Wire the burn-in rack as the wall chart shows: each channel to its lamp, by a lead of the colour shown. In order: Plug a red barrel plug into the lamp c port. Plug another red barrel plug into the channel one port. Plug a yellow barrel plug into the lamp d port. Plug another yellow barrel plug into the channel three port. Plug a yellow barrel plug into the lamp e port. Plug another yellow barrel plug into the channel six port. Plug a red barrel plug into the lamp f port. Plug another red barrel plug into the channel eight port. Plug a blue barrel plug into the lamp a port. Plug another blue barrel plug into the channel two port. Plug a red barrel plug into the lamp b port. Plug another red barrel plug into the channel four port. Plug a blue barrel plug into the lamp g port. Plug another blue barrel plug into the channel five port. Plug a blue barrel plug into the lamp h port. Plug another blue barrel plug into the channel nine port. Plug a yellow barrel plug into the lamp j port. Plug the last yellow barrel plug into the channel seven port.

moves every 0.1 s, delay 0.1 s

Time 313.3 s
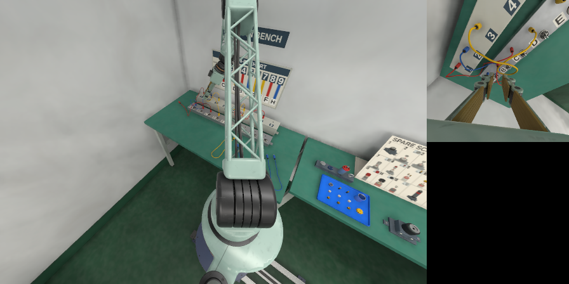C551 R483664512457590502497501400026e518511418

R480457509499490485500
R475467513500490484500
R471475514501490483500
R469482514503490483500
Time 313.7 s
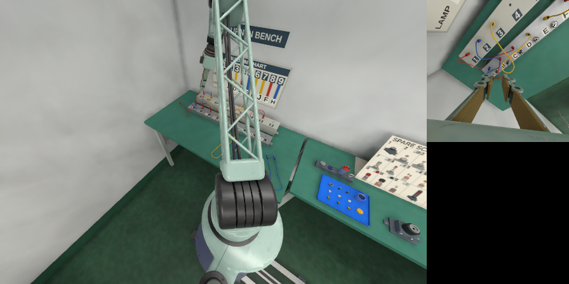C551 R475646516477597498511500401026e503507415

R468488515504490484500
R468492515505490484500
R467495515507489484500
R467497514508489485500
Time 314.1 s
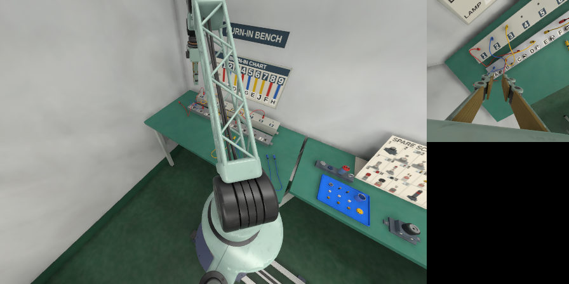C551 R461641522500600501526501404026e485512414

R467498514509489486500
R468500513509489486500
R468503513510489486500
R469504513511489487500
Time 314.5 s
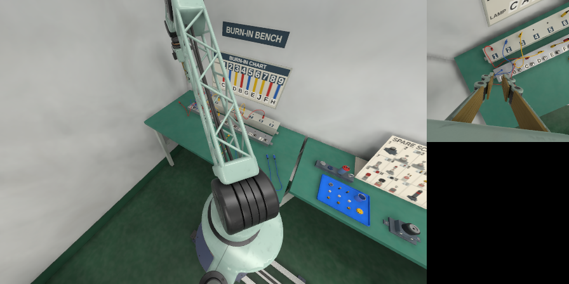C551 R448640528518597514542505410026e469516412

R469504513512488489500
R470504512512488490500
R471505512512487490500
R471506512512486491500
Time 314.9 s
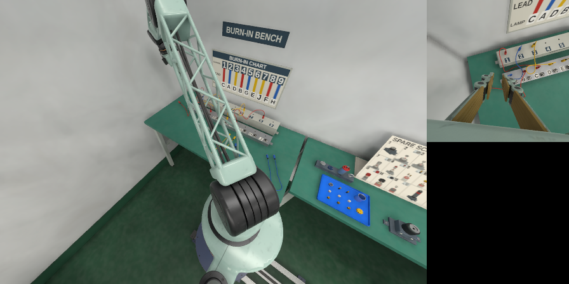C551 R435642533529590532558510419026e457519408

R471507512513486492500
R472508511513486492500
R473508512512486493500
R474508512512485494500
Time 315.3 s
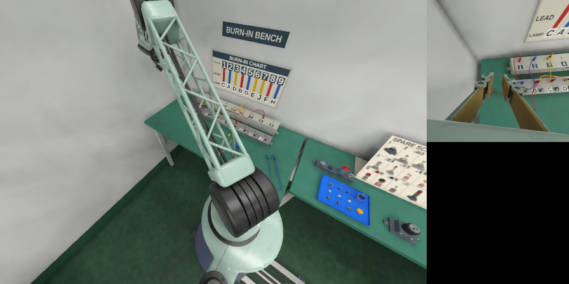C551 R424644538531580552575513435026e448520404

R475509513511484495500
R476509510510485496500
R483506508507489497500
R490504504505493499500
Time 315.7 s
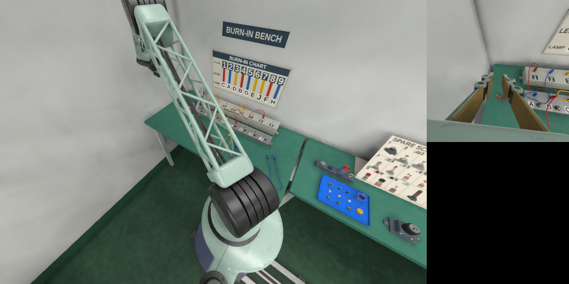C551 R414648543524570568587515453026e444522403

R496502502
hold
R499500500
hold
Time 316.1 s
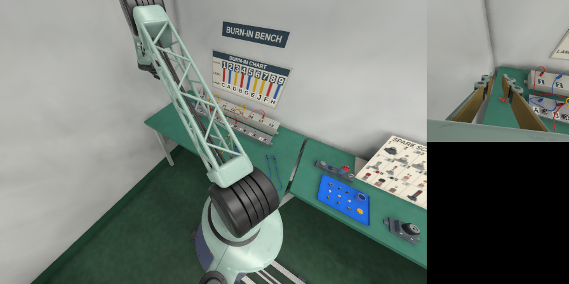C551 R412648544522567571589516457026e444522403

hold
hold
B495500500
B485500500
B473500500
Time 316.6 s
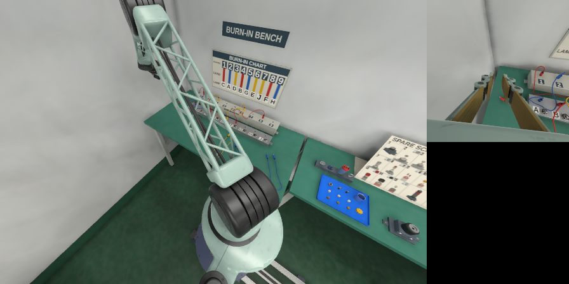C551 R412649544522567570589516457026e443522404

B461500500
B452500500
B445500500
B441500500
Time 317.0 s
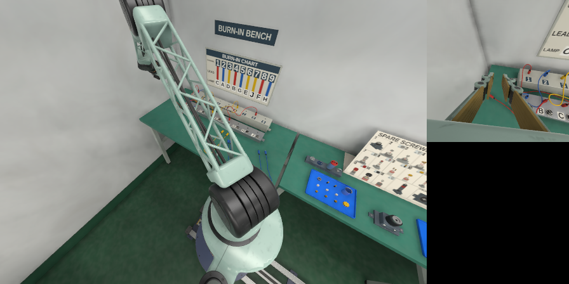C551 R412649544522567570589516457026e441522405

B440500500
B442500500
B447500500
B454500500
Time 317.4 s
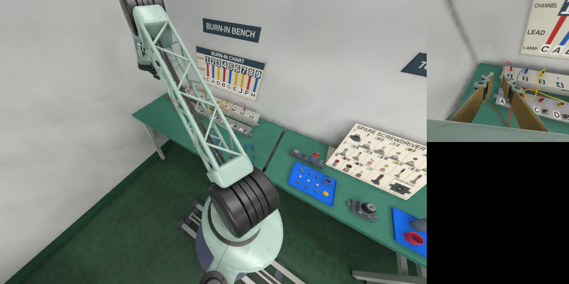C551 R412648544522567571589516457026e444522403

B463500500
B474500500
B486500500
hold
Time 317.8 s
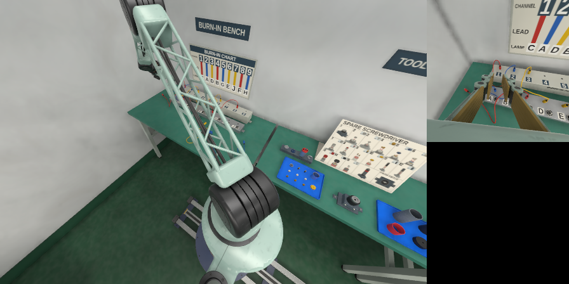C551 R412648544521567571589517458026e444521403

hold
hold
hold
hold
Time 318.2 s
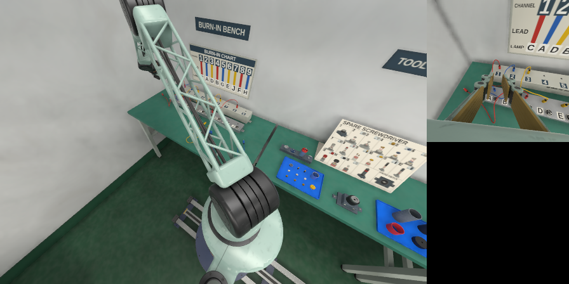C551 R412648544522567571589516457026e444522403

hold
R495502503502497499500
R490504507504493498500
R484508510506488497500
R480510513508484497500
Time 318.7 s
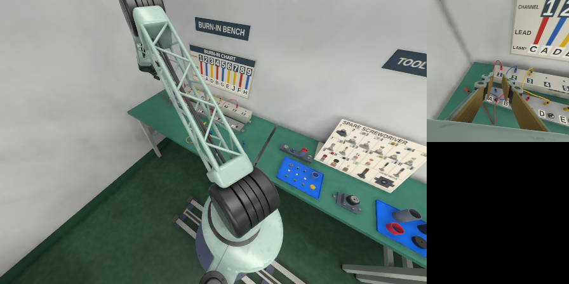C551 R409650546518564574592515464026e443524404

R477512514508483497500
R478513515507483497500
R479512515507482497500
R479513516507482497500
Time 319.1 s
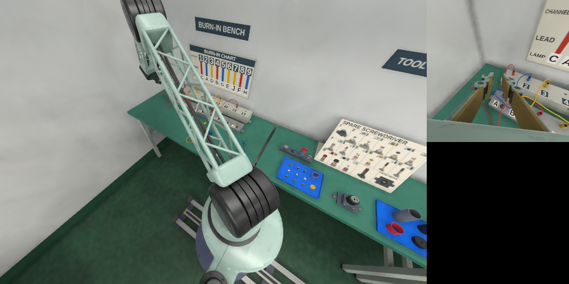C551 R400655552503556583599512488026e443530407

R476515518506481497500
R473517521506480497500
R470521524505481497500
R465525526504482498500
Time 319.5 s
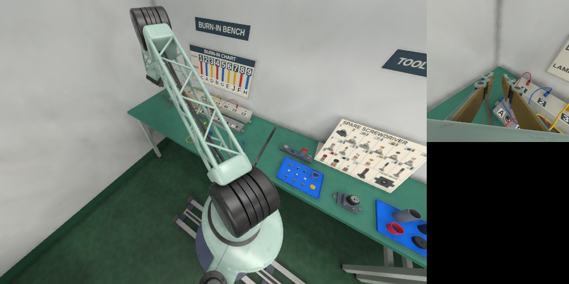C551 R388663561483549585598504518026e444541414

R463528527504484498500
R465531526504488499500
R470537522503492500500
R478543516
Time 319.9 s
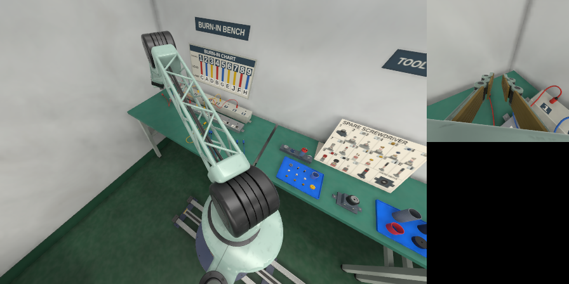C551 R373677572471549582594500533026e442564420

R488541509502497501500
R494534504
R499521502
R500514501
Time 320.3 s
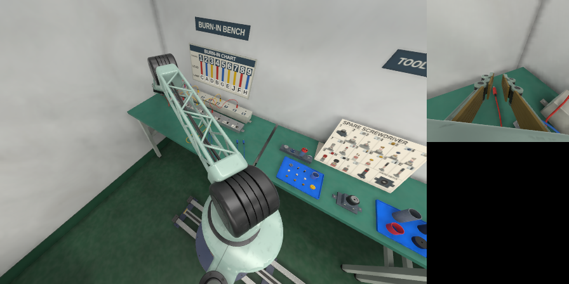C551 R370691574469548582594500535026e441580422

R500506501
hold
hold
hold
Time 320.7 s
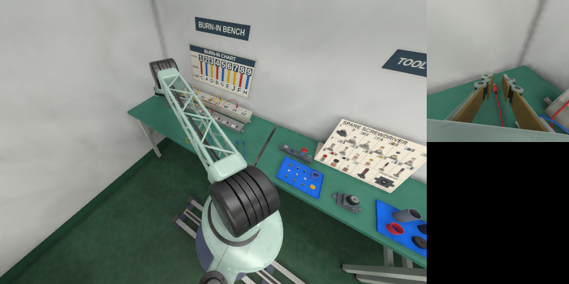C551 R370693575469547583593500536026e441582423

R499509500
R499517500
R498521500
R499517501
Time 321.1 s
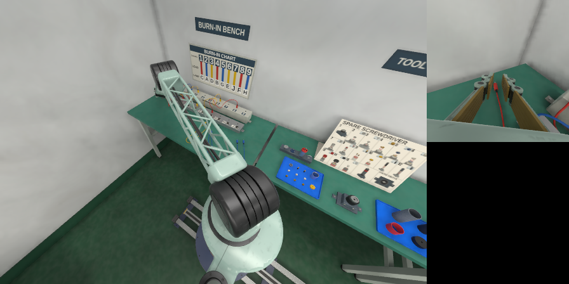C551 R369699575469547582593500536026e441587423

R499514500
R500512500
R500506500
R500504500
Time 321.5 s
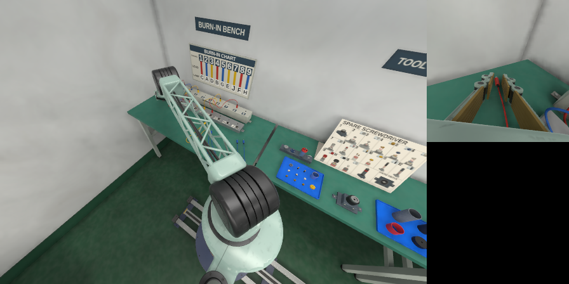C551 R369704575469547583593500536026e441592423

R500502500
R500501500
hold
hold
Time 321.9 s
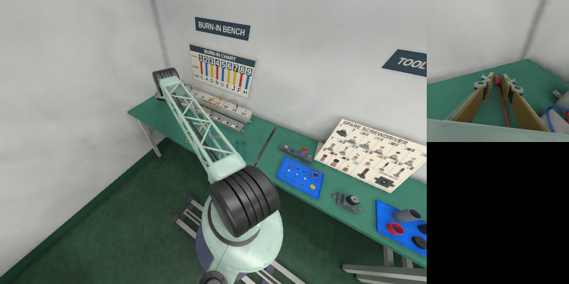C551 R369705575468547583593500536026e441592423

R500500500500500500474
hold
hold
hold
hold
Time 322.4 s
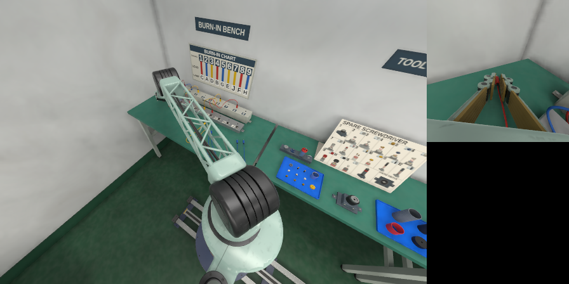C551 R369704575468547583593500536013e441592423

hold
R501498500
R504489498
R507477495
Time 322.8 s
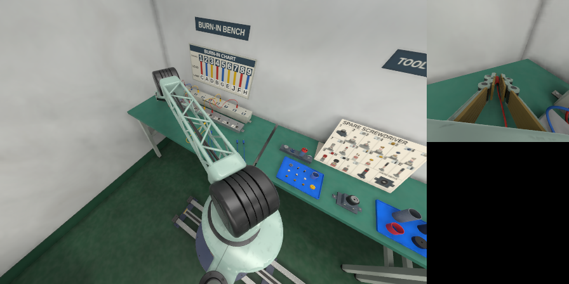C551 R370702574468546583593500536013e441590423

R513463492499501500500
R518454490498503501500
R520448488497505502500
R521449487496508503500
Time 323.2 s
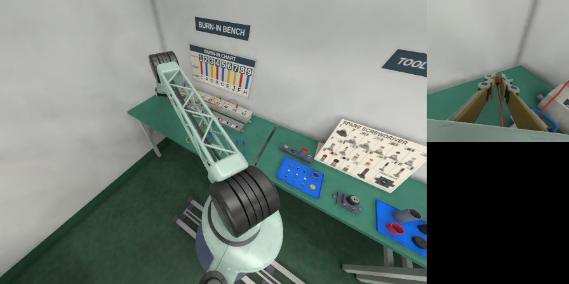C551 R376684570469545584594503533013e444567422

R522451486495512505500
R522454486495515506500
R521460488494517507500
R520466489494519507500
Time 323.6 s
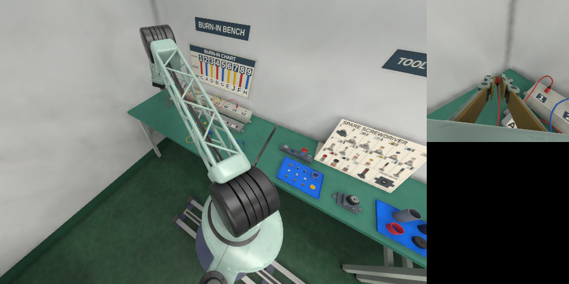C551 R385664564480548585598515514013e445545415

R518472490494519507500
R516474490494519507500
R515477492494519508500
R515479492493518508500
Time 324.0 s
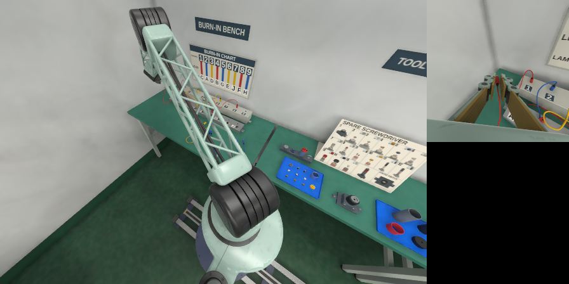C551 R394652560497554584594530484013e443534410

R515480493493518508500
R516481493493518508500
R516483494494517508500
R517483495494517508500
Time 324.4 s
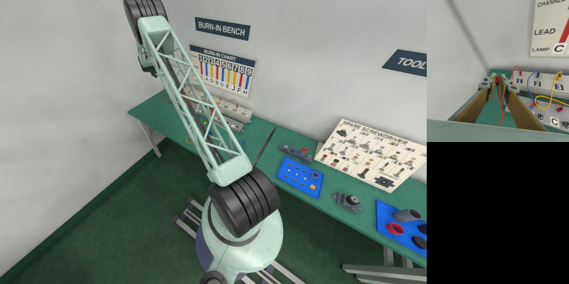C551 R400645558508561579584538462013e443528407

R518485495493517508500
R518487495492517509500
R518488496492516509500
R519488496493516510500
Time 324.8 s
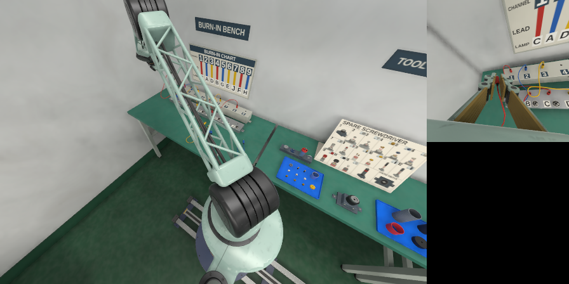C551 R409638555518572567564543437013e446526406

R519489497493516510500
R520491497493515510500
R521493498492515510500
R522494498493515511500
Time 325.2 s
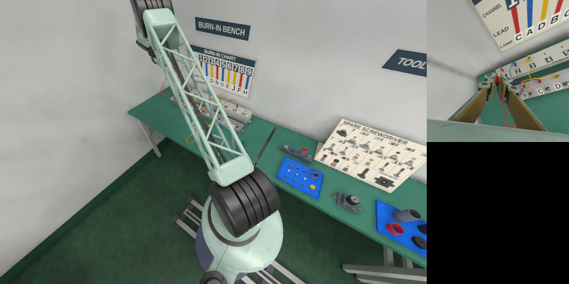C551 R417635554521579557544545422013e451525409

R522496498493515512500
R523497499493514512500
R523498499493514512500
R523499499493514512500
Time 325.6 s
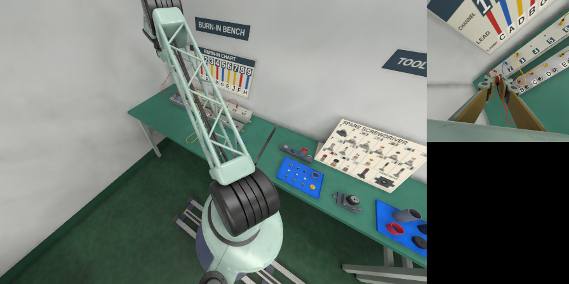C551 R426633553517588545517542411013e459524412

R524501499493513513500
R525503499494513514500
R525504499494513514500
R525505498494513514500
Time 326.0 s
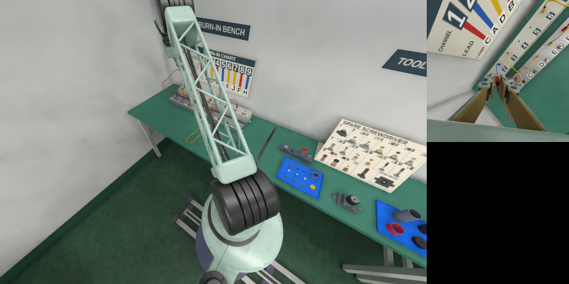C551 R437634553508593535491536407013e469523416

R526508499494513514500
R526509498495512515500
R525510498496512516500
R526510498497512516500
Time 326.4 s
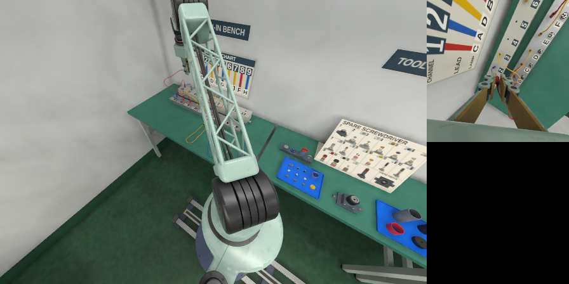C551 R448638552494596529467525409013e482521419

R527513498497512516500
R528515498497512516500
R531520497498512516500
R534525496498512515500
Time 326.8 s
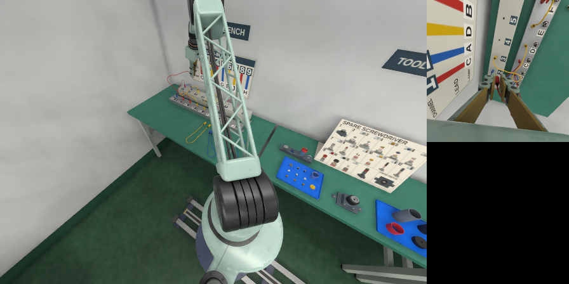C551 R461646550476593528444511418013e496518420

R536532496499511514500
R537538495500509513500
R536543495500506509500
R533545495500503504500
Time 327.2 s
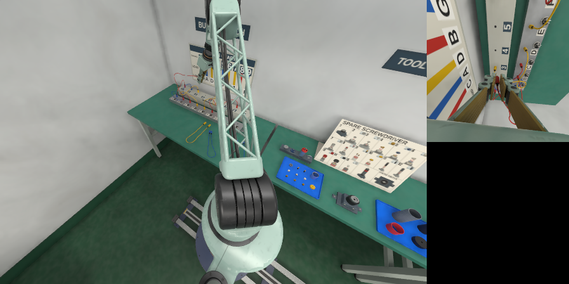C551 R475660549466589531434501425013e510521424

R525541495
R517535496
R511526496
R506520497
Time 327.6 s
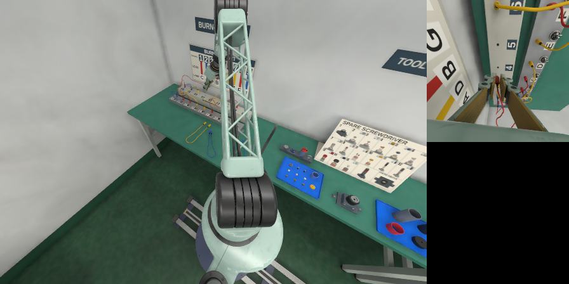C551 R484677547465588531433500425013e515528427

R504512498
R502507499
hold
hold
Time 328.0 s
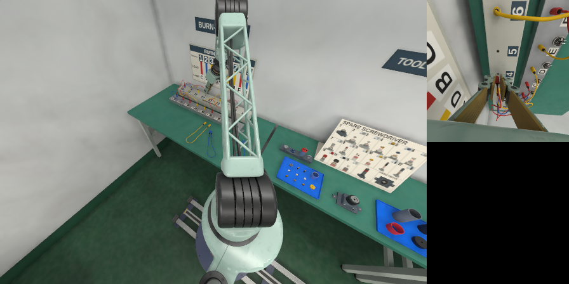C551 R484680546466589531433500425013e515530428

hold
hold
R500500500
R500500500498500502500
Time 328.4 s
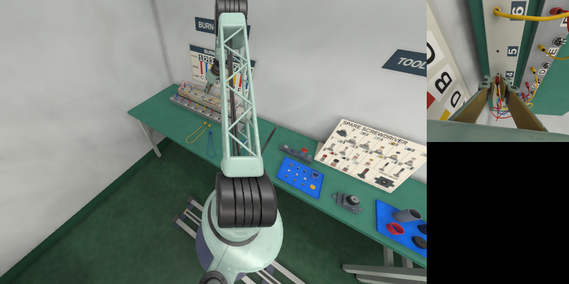C551 R484680546466589531433500425013e515530428

R501501501495500506500
R501502501494500508500
R501503501496499506500
R500504500
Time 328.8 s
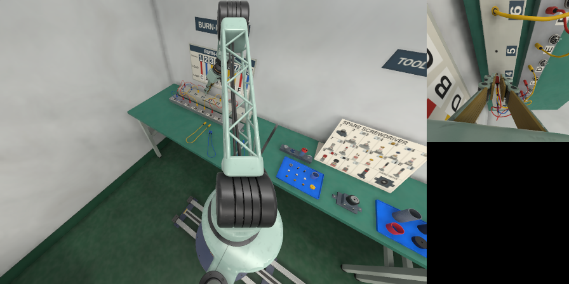C551 R484680547459588525434490426013e519535431

R500505500
R500506500
R500506500
R500508500
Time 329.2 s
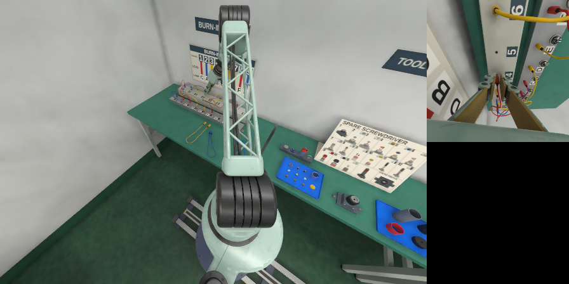C551 R484682547458588525434490426013e519537431

R500510499
R500512499
R500512499
R499509499
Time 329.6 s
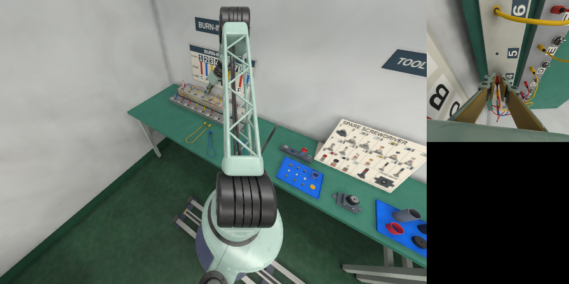C551 R485684547458587526434490426012e520538432

R498502499
R499499499
R499499499499500500500
hold
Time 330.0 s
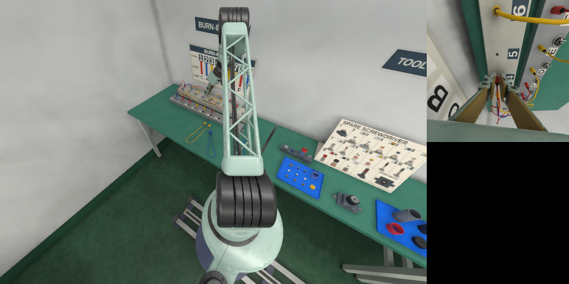C551 R485684547459588525433490426012e519538432

hold
R500500500500500500500
hold
hold
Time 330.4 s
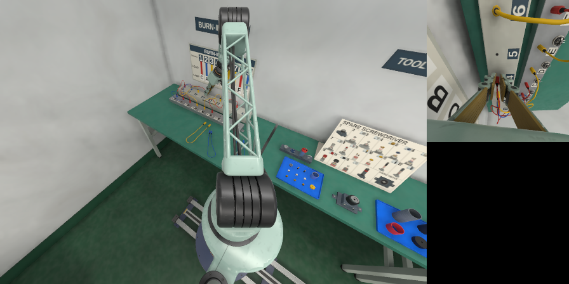C551 R485684547460588525433491426012e519538432

hold
R500500500500500500525
hold
hold
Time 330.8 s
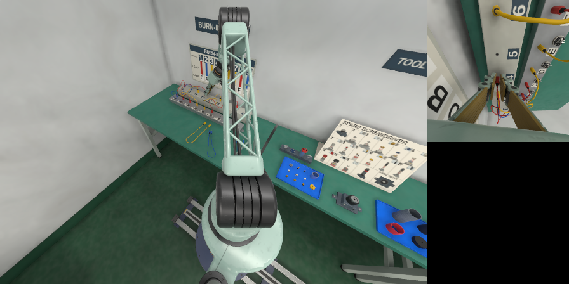C551 R485684547459588526433491426022e519538432

hold
hold
hold
R500497499
R501486498500500501500
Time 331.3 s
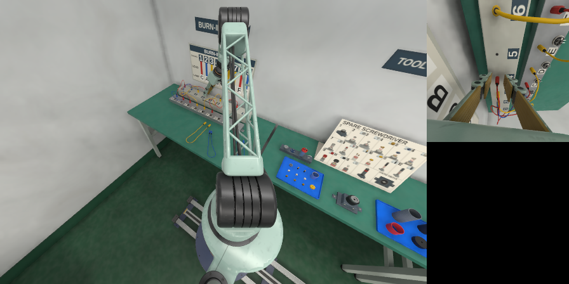C551 R485684547460588525433491426038e519538432

R502473497
R505459496
R505451495499499500500
R505448493
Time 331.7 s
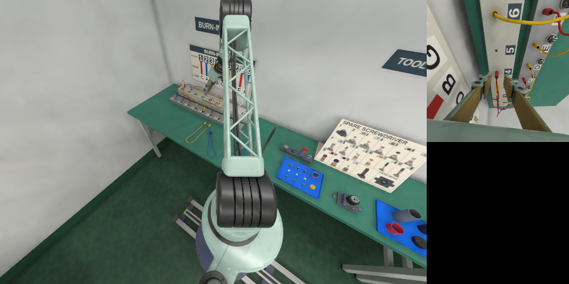C551 R486668545459587526433491426038e520526427

R502449491
R495451485
R488457478
R478468471498499499500
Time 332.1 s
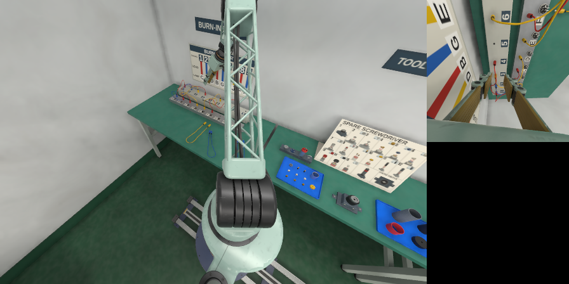C551 R486649540459587526433491426038e519510417

R470478468496497498500
R468487471493493494500
R471494478490490491500
R475499485488489489500
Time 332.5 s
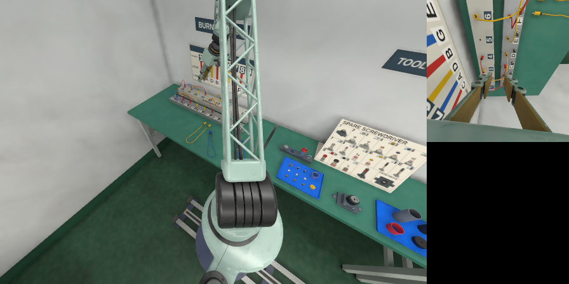C551 R474640528462591519437491423038e510502411

R479501489488489488500
R481501491489489487500
R483502492490489487500
R483503494490489487500
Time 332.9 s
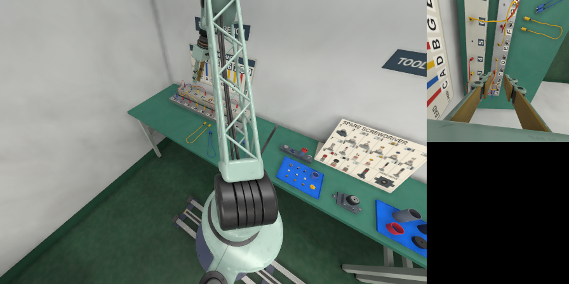C551 R465640523477597500448488415038e498511416

R484504494491488487500
R484504493492488486500
R483504492493489485500
R483505493494489485500
